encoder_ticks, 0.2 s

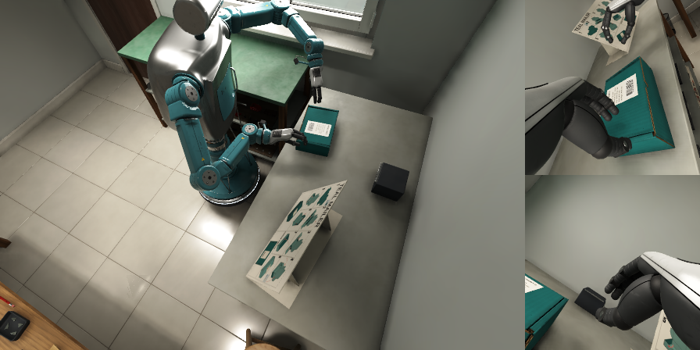R joints 39 52 -70 129 -42 -70 99, 514 -180 921, 76 11 -64, 65 -10 75, 26, tips 15 26 124, 21 67 125, 4 67 125. L joints 92 44 -94 95 103 -39 -33, 544 110 914, 12 -11 -99, -29 95 -14, 41, tips 15 -19 124, 21 -75 125, 4 -75 125. Torso joints 270. Base. Camera 545 -870 1805, -16 49 -86, 98 21 -6
2494,2636,1251,3514,1571,1254,3173,26,15,26,124,21,67,125,4,67,125,3092,2554,978,3129,3216,1608,1672,41,15,-19,124,21,-75,125,4,-75,125,270,0,0,2048

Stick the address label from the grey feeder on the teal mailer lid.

2495,2636,1251,3514,1571,1253,3173,26,15,26,124,21,67,125,4,67,125,3067,2618,1033,3095,3309,1555,1595,41,15,-19,124,21,-74,125,4,-75,125,270,0,0,2048
